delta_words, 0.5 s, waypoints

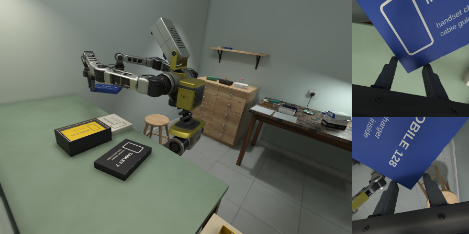R -389 367 1276, 0 100 0, -73 0 68, 44. L -552 367 1163, 0 100 0, 73 0 -68, 44. Base. Camera 526, 5 41 91, 99 -11 0

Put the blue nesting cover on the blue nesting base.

R left 1 up 1 near 2 tipaway 0 close 1 L right 2 tipaway 0 close 1 B500500663
